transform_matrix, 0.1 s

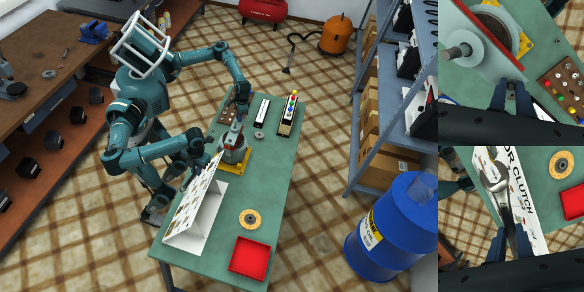R 430 -346 1101, 0 0 -100, 98 -20 0, 17. L 504 126 997, -1 0 -100, -53 85 1, 16. Base. Camera 699 -1061 2150, -16 63 -76, 96 29 4
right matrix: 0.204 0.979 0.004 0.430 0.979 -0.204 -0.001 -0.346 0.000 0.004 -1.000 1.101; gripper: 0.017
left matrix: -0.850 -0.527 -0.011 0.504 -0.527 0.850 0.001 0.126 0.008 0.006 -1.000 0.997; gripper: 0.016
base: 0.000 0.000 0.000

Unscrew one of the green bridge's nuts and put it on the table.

right gripper: 0.000
left matrix: -0.585 -0.811 -0.010 0.504 -0.811 0.585 0.007 0.126 0.000 0.012 -1.000 0.998; gripper: 0.000
